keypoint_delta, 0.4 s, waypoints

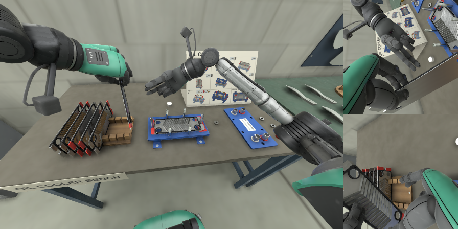R -75 222 359, -86 26 -44, -18 66 73, 96, tips 15 -10 124, 24 103 125, 7 103 125, -10 41 66, -21 39 59. L -159 183 333, -17 74 65, -95 4 -30, 0, tips 15 -40 124, 24 -54 125, 6 -54 125, -10 -43 56, -22 -42 51. Base. Head -14 37. Camera 1296, 2 70 72, 100 -3 0

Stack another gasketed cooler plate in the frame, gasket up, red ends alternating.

R481524489498432521476448496t500500501i500500500m500500500l501500500 L532491501487500496486499499t502484494i498508497m499508496r500500500l500500500 B500500500
